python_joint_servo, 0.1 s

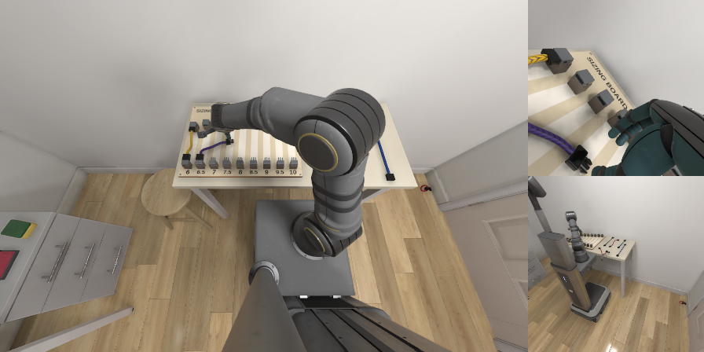R joints -34 16 13 112 -53 30 76, 423 293 875, 0 0 -100, 98 17 0, 36, tips 12 15 104, 17 63 105, 3 64 105. Torso joints 466. Base. Head 0 66. Camera -1 159 1415, 41 0 -91, 0 -100 0
arm.servo_j([-0.586, 0.283, 0.219, 1.963, -0.918, 0.524, 1.332])
arm.gripper.move(0.036)
arm.move_thumb(0.012, 0.015, 0.104)
arm.move_index(0.017, 0.063, 0.105)
arm.move_middle(0.003, 0.064, 0.105)
torso.move(0.466)
base.move(0.000, 0.000, 0.000)
head.move(-0.001, 1.149)

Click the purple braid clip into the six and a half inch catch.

arm.servo_j([-0.626, 0.333, 0.190, 1.964, -0.998, 0.500, 1.429])
arm.move_index(0.017, 0.064, 0.105)
